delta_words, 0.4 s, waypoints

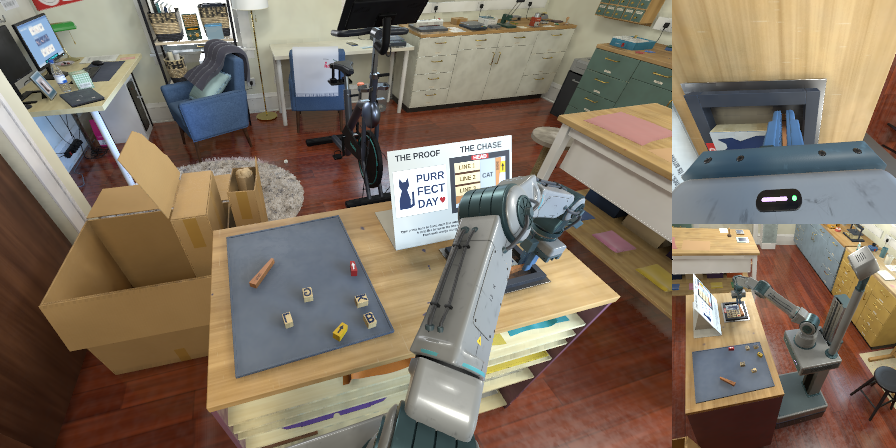R 541 689 599, -1 100 -1, 33 0 -95, 6. Base. Camera 719, 0 67 75, 100 0 0

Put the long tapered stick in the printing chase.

R left 3 down 6 away 3 tipaway 0 open 10 B501500500
